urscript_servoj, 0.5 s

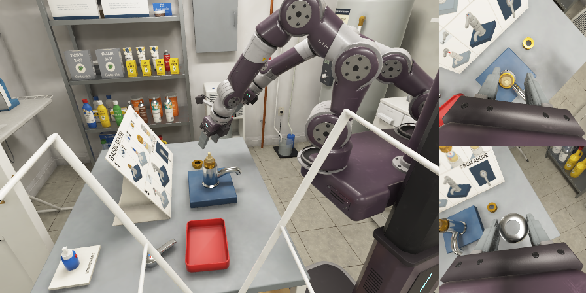R joints -36 52 4 67 43 25 120, 552 249 228, 31 58 -75, 88 -47 0, 54. L joints 43 -11 51 106 52 11 111, 358 424 208, 42 20 -88, 40 -92 -2, 50. Torso joints 735. Base. Camera -393 651 643, 81 -29 -50, -35 -94 -3
servoj([-0.6286, 0.9140, 0.0630, 1.1704, 0.7557, 0.4334, 2.0878]) # right
rq_move(107) # right
servoj([0.7513, -0.1873, 0.8903, 1.8542, 0.9007, 0.1853, 1.9372]) # left
rq_move(120) # left
set_torso([0.735])
set_base([0.000, 0.000, 0.0000])

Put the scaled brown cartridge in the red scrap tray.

servoj([-0.6288, 0.9123, 0.0628, 1.1717, 0.7552, 0.4320, 2.0888]) # right
rq_move(134) # right
servoj([0.8187, -0.3029, 0.9779, 1.8781, 1.0384, 0.2151, 1.7652]) # left
set_base([0.000, 0.000, -0.0002])
